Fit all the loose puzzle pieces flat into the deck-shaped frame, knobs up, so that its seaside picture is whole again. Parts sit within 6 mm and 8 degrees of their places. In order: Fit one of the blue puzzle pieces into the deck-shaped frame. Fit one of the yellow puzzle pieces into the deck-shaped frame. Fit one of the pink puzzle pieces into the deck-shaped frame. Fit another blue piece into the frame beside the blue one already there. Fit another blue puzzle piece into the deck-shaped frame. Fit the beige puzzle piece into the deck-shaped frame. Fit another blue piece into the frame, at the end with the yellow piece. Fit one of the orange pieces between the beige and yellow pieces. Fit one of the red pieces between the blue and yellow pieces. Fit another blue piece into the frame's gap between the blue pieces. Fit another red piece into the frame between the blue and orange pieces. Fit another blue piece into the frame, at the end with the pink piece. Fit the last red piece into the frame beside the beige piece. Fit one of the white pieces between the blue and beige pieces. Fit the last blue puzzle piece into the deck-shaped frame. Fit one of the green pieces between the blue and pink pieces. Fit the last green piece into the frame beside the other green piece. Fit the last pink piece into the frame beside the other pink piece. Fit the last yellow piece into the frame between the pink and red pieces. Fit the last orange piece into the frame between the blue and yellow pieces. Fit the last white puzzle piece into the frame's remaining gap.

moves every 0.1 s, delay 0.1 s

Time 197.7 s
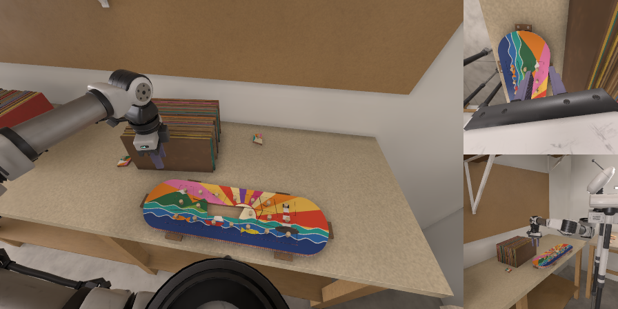C546 R439606351500600500491500600032e409548265 E490547

R441482531500503500500
R440491535500503501500
R441497539500503501500
R445506539501503501500
R451515537501502501500
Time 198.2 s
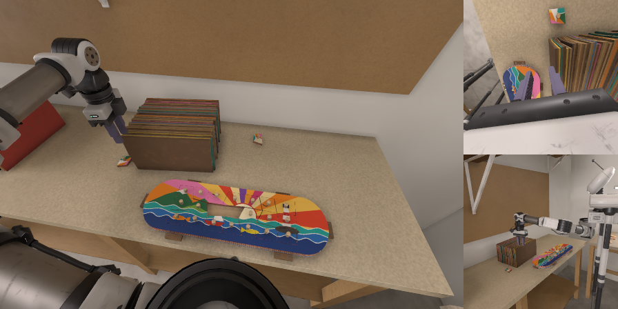C546 R411599366501600500496500600032e411550275 E490547

R460528531501502501500
R471541525
R480551518500501501500
R487556513
R492557508
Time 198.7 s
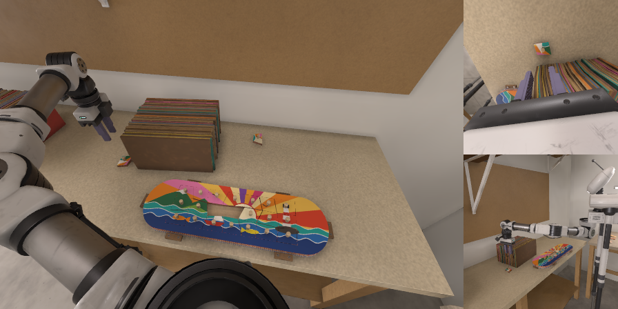C546 R392617380501600500499500600032e415564293 E490547

R496553504
R499542502
R500529501
R500516501
R500507500
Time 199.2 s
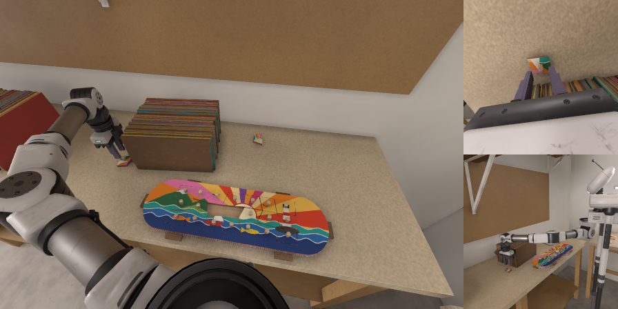C546 R391639382500600500499500600032e414573294 E490547

hold
hold
hold
R500502500
R500506500
R500510500
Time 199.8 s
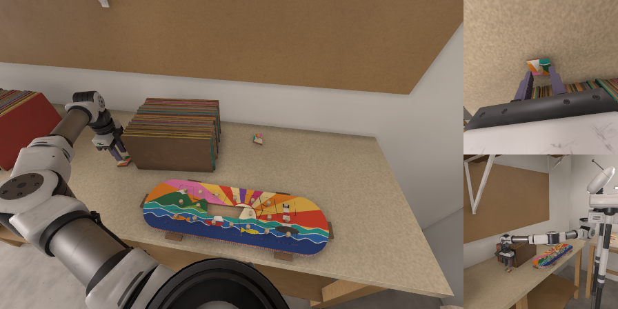C546 R391640382500600500499500600032e414573294 E490547

R500512500
R501511500
R501508500500501500468
hold
hold
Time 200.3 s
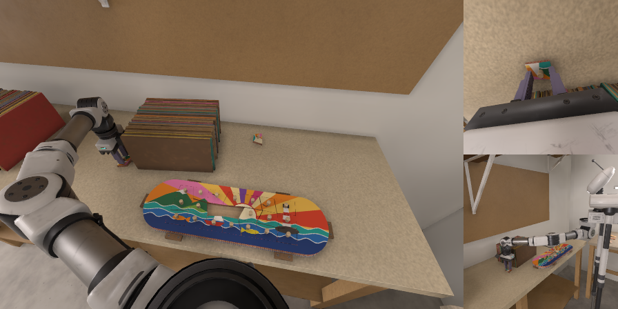C546 R391645382500600500500500600032e414576294 E490547

hold
hold
hold
R500499500
R500493500
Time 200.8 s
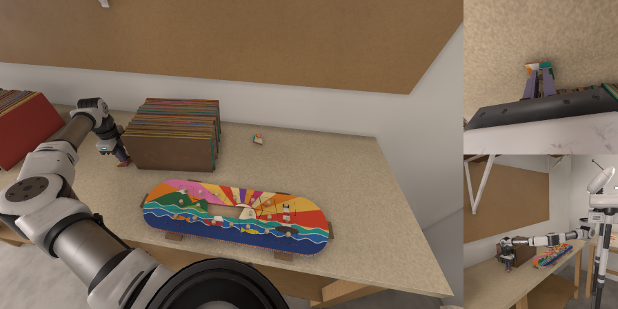C546 R391645382500600500500500600010e414576294 E490547

R500485500
R500471500
R500459500
R499449500
R500444500
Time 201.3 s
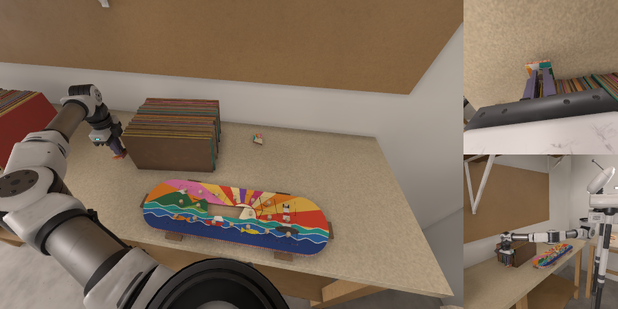C546 R391632382500600500500500600010e414570294 E490547

R500442500
R501443500
R503447498500504500500
R507453496500509500500
R513465492500520500500
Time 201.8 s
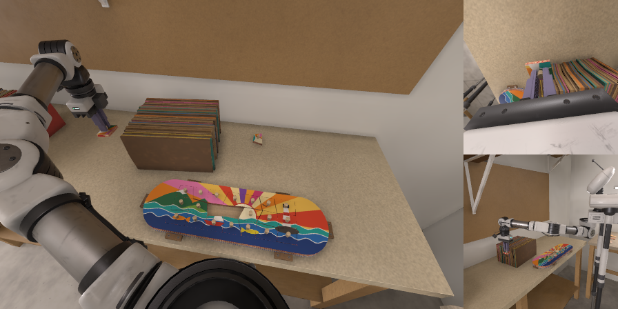C546 R392601381500600500506500600010e418554294 E490547

R520478488499530500500
R527490484499539500500
R532497481500545500500
R534500480500548500500e487503474
R534500480500549500500
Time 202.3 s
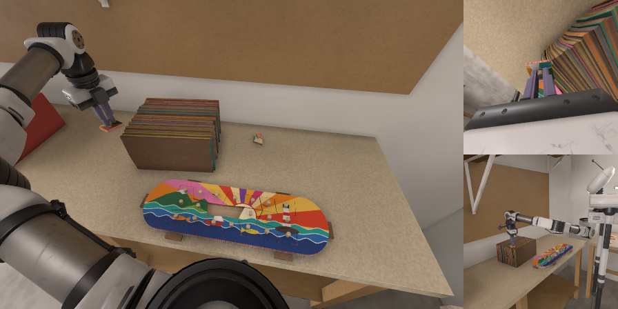C546 R406595373500600500568500573010e413551283 E490547

R534501480499549500500
R534501480499549499500
R534500480499549499500
R534500481499549499500
R534500480499549500500
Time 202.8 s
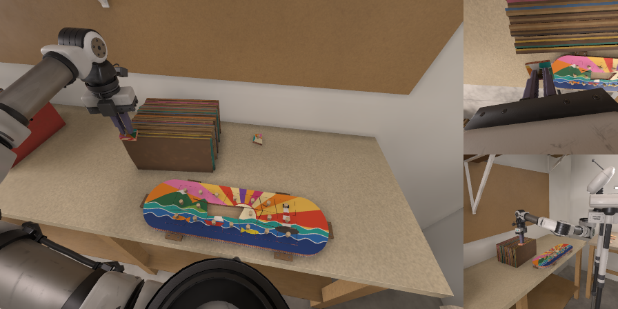C546 R423595363500600500600500495010e409553274 E490547

R534501480500549500500e497499488
R533501480500548500500e498495486
R533502480499548499500e498499491
R534507481499549499500
R534513481499549500500e496511496
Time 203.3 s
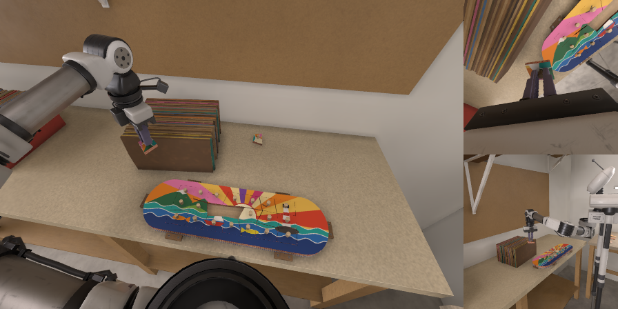C546 R438595353500600500567500426010e408553269 E490547

R534520481499549500500e498503494
R534524480499549500500e497507495
R534528480499549499500e496515499
R533529480499548499500e496522503
R533529481500548500500
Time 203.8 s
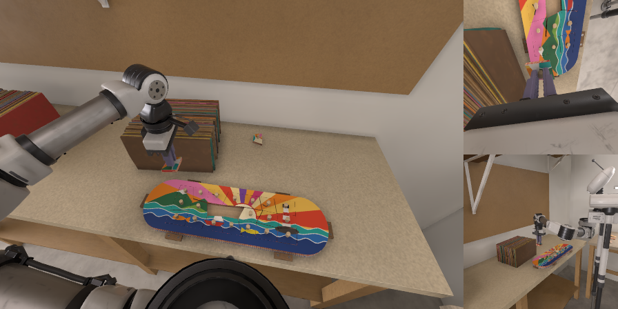C546 R458608342500600500478500402010e406560268 E490547

R534529480500549500500
R534529480499549500500
R533529480499548500500
R533529481500548500500
R531530482500545500500
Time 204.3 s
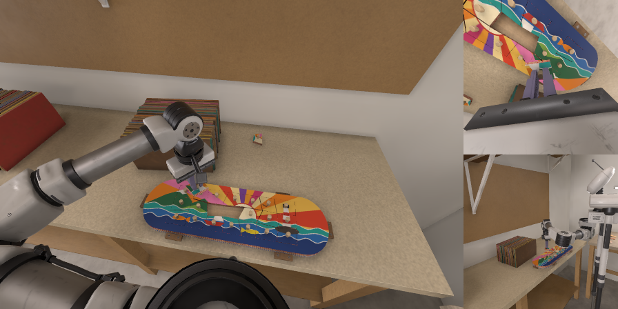C546 R475623332499600500412500453010e406571273 E490547

R526530485499538500500
R520530489499528500500
R512525493500517499500
R505518497500508499500
R501509499
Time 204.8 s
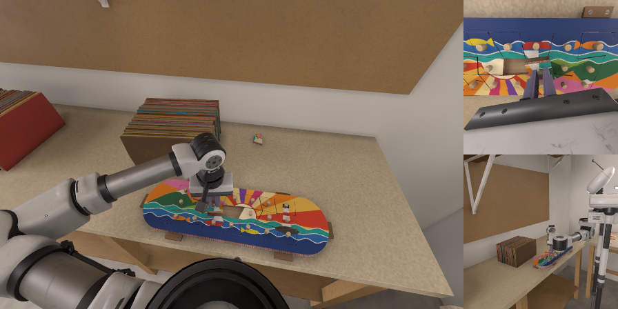C546 R484637327500600500400500496010e407579277 E490547

R500503500
hold
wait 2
R500501500
R500503500
R500504500
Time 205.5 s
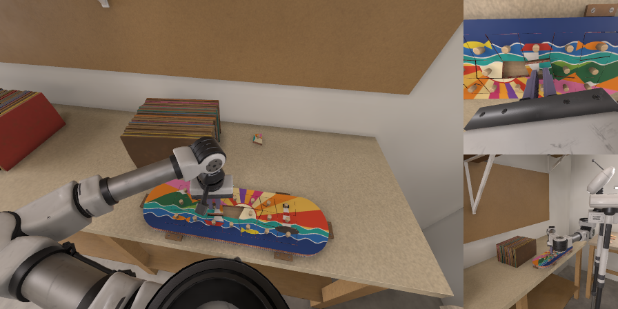C546 R484638326500600500400500496010e407579278 E490547

R500504500501500500500
R500504500
R500505500
R499505500
R499505500
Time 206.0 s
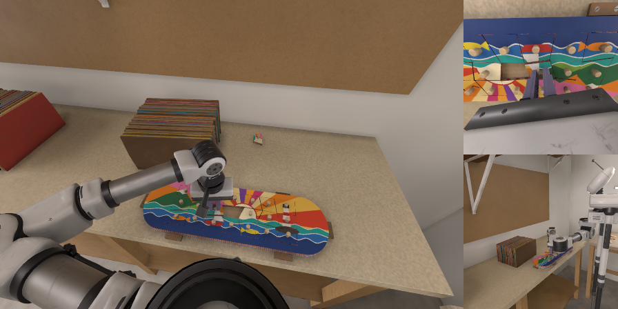C546 R484641327500600501400500496010e407580277 E490547

R499504500
R500504500
R500504500
R500500500
hold
hold
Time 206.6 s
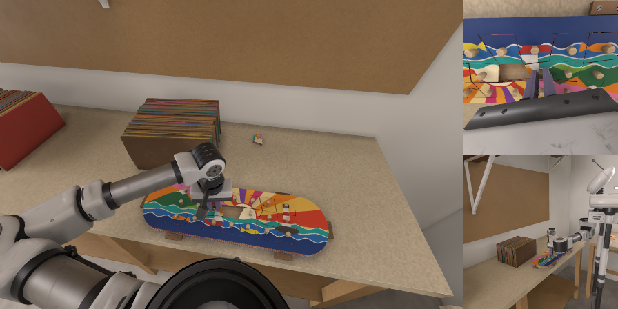C546 R484642327500600501400500496010e407581277 E490547

hold
hold
hold
R500500500500500500514
hold
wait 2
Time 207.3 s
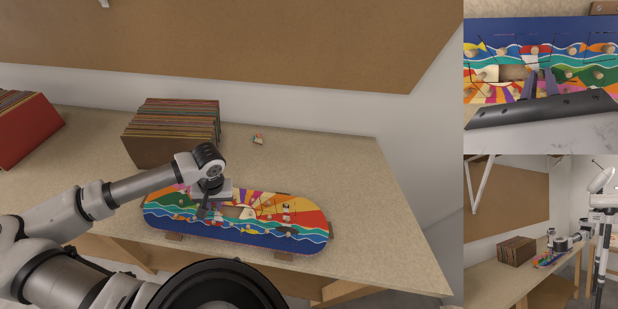C546 R484642327500600501400500496024e407581277 E490547

R500499500500500500508
R501494501
R502488503
R506479512
R510471522
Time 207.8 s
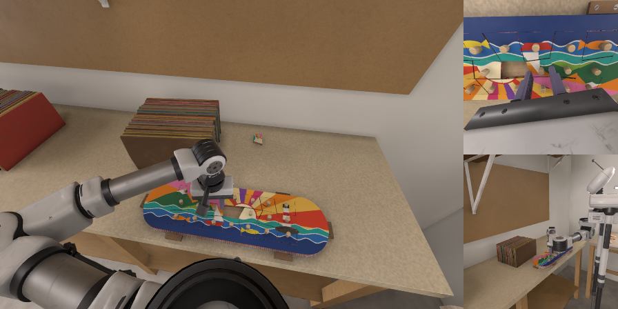C546 R485637328500600501400500496032e408579279 E490547

R517467536
R523468547
R527472556500501500500
R528478559
R529487561500501500500
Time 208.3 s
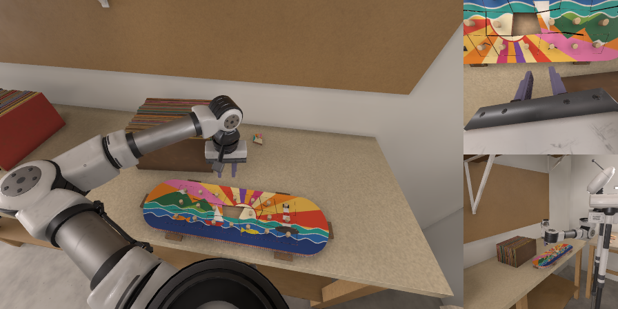C546 R496622352500600500400500497032e420570303 E490547

R530496562
R530505563
R529512563
R529517563501501500500
R529519563
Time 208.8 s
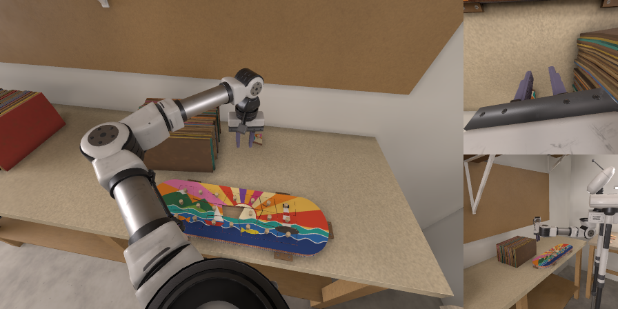C546 R510624381500600499400500498032e438569321 E490547

R529521563501501500500
R528522561
R524523553
R519523543501501500500
R511521528
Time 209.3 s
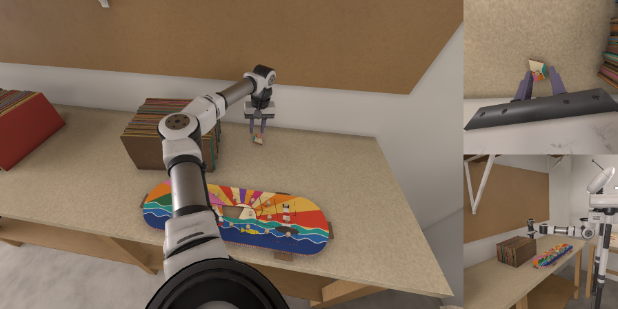C546 R525635412500600499400500499032e473575338 E490547

R505517516
R500510507
hold
hold
hold
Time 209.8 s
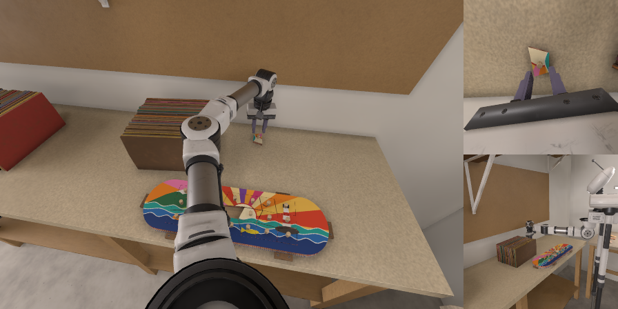C546 R527639416500600499400500500032e478578339 E490547

R500503498
R500506496
R499510495
R499512495
R500512496
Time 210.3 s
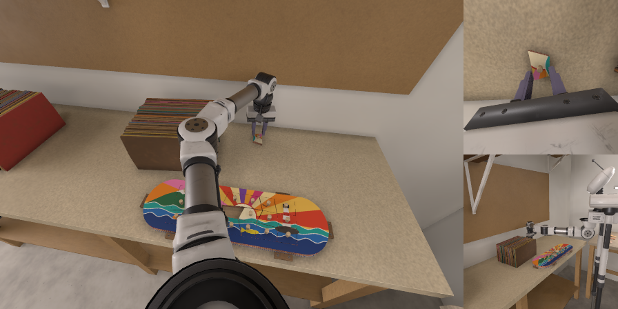C546 R527643414500600500400500500032e476579339 E490547

R500509497500500500468
R500505499
hold
hold
hold
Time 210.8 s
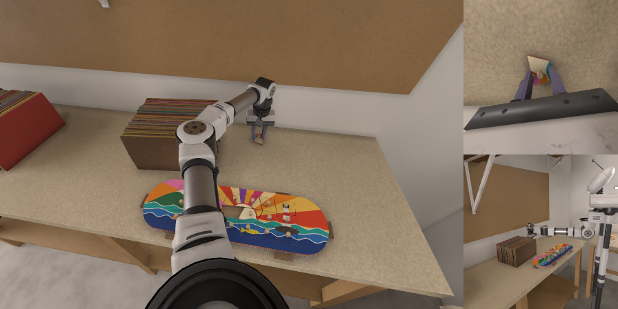C546 R527645413500600500400500500021e475581339 E490547

hold
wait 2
R500499500
R500493500
R499486499500499500500
R498476494500497500500
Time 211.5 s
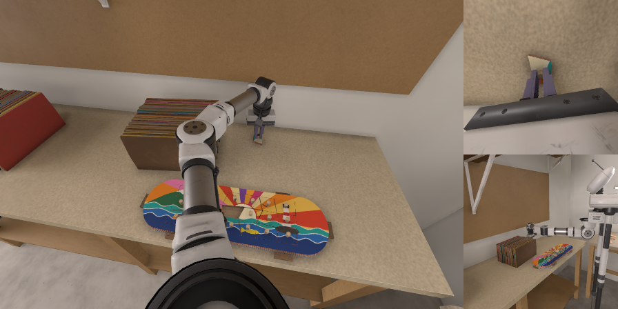C546 R527644413500600500400500500010e475579339 E490547

R496470487500494500500
R492472473500487500500e469489492
R486480459499479500500
R481490446499473500500
R479496437499468500500
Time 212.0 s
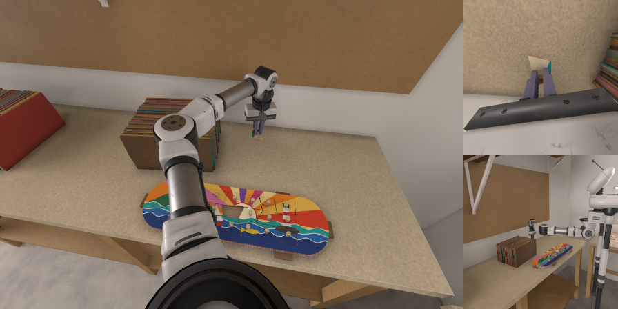C546 R522631401500600500403500477010e457573333 E490547

R478500432499466500500
R478500431499466499500
R478501431499466499500e454501466
R478501431499465500500e457502464
R479501432499465500500
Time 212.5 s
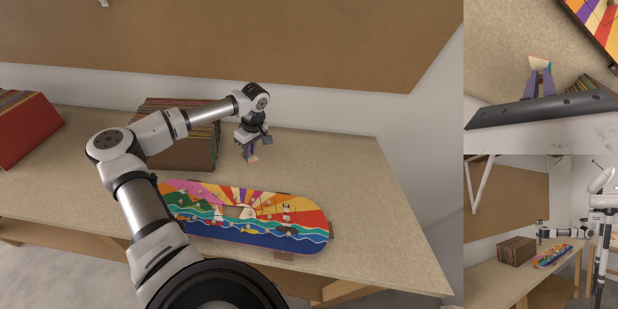C546 R511631367500600501432501427010e431573316 E490547

R479500432499466500500
R479501433499467500500
R480504436499468500500
R483509447499473500500
R487514461499480500500
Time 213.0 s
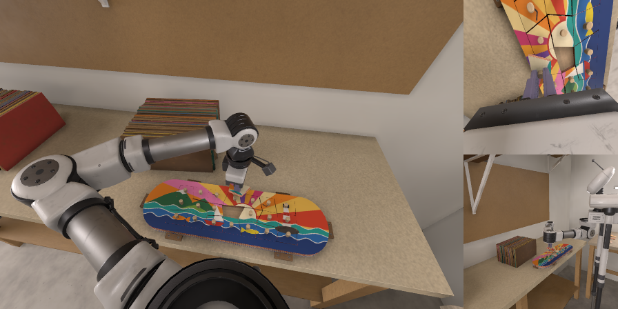C546 R500632333500600501483501401010e415572296 E490547

R493516477499488500500e490512484
R497514489e496511493
R500508496500498499500e497506498
R500503499
R500500500500500500500
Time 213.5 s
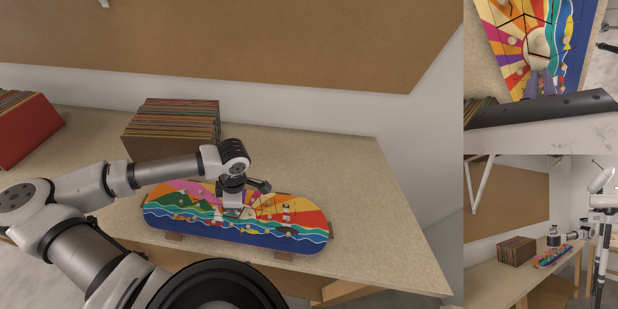C546 R498638325501600500499500400010e413576291 E490547

hold
hold
R500501501
R500502501
R500503501
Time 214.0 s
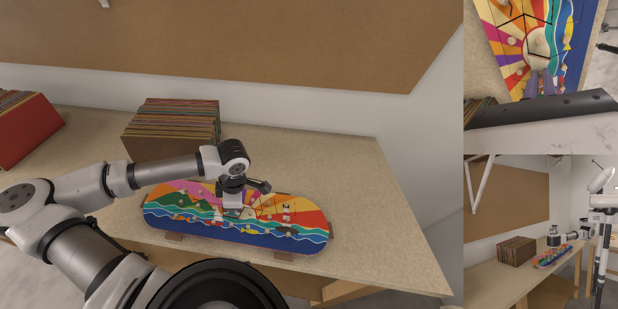C546 R498638325500600500498500400010e413576291 E490547

R500504500
R500505500
R500505500
R500504500
R500504500
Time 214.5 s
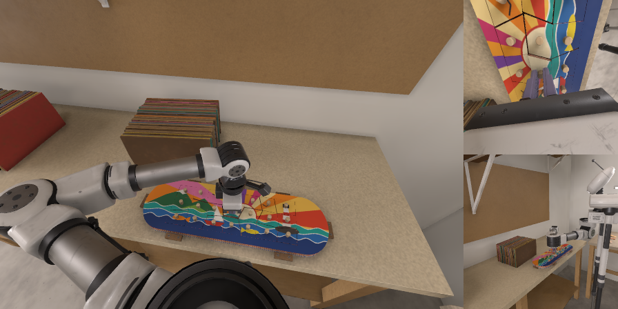C546 R498640325500600500498500400010e413577292 E490547

R500504500
R500505500
R500504500
R500504500
R500500500
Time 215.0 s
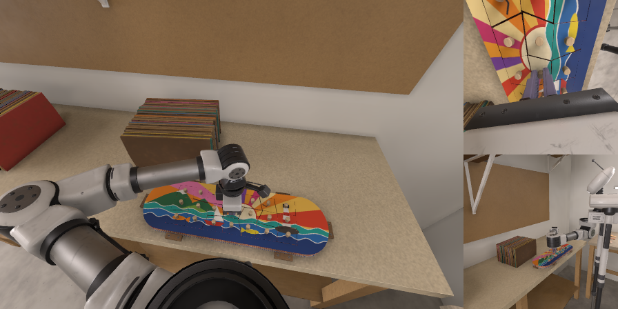C546 R498642325500600500498500400010e413578292 E490547

hold
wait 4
R500500500500500500514
hold
hold
hold
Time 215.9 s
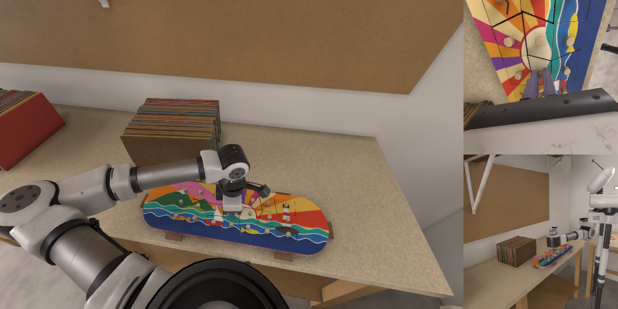C546 R498642325500600500498500400016e413578292 E490547

hold
hold
R500498500500500500508
R500492500
R501484501500503500500
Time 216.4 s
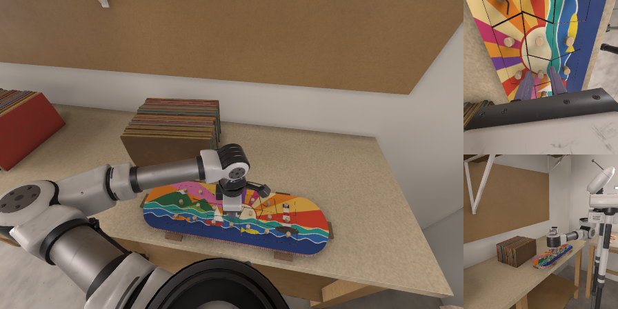C546 R498641325500600500498500400032e413577291 E490547

R502474502500509500500
R504465504500518500538
R508460507500527500500
R510457509500534500500
R511457510500539500500
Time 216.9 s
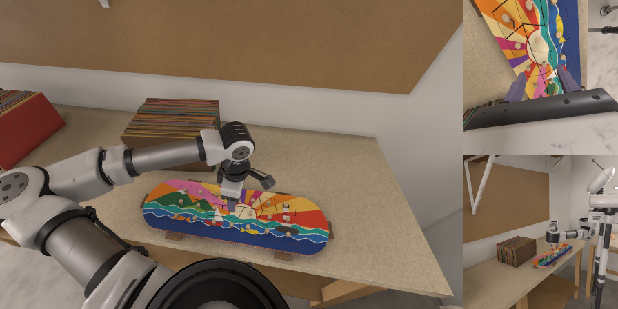C546 R500625327500600500469500405068e414570294 E490547

R512457510500541501500e513489519
R512457510499542501500e515478517
R512458510499541501500e514472513
R511461509500538500500e513470508
R510468507500532500500e510473504
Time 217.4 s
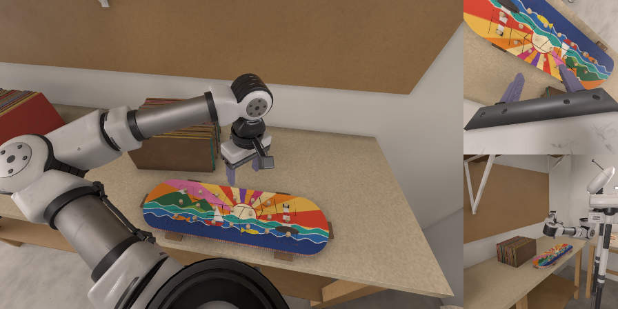C546 R506603332500600500414500449070e421560301 E490547

R506477506500523500500e508482503
R504486504500514500500
hold
R500499500
hold
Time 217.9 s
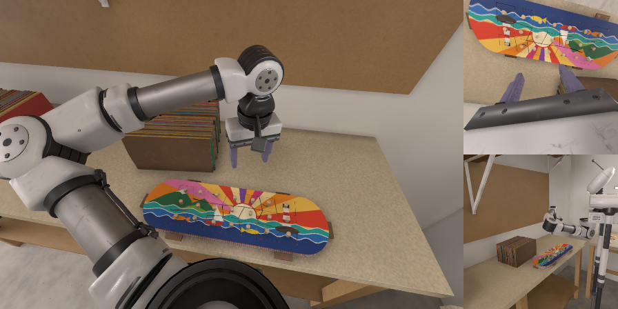C546 R508594334500600500403500476070e424552303 E490547

hold
hold
hold
hold
hold
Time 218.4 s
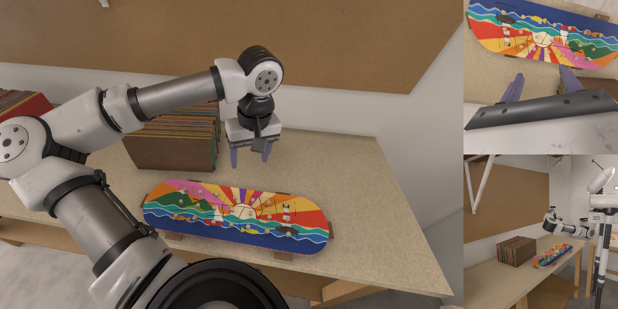C546 R508594334500600500403500476070e424552303 E490547

hold
hold
hold
hold
hold
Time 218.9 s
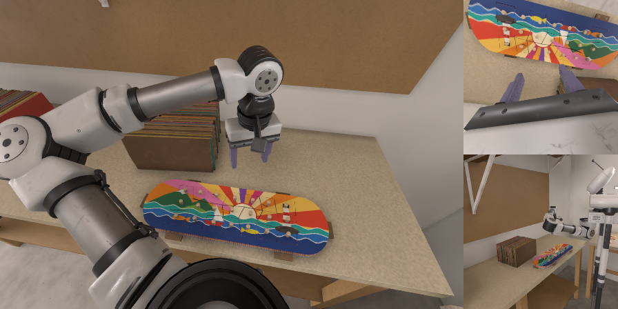C546 R508594334500600500403500476070e424552303 E490547

done
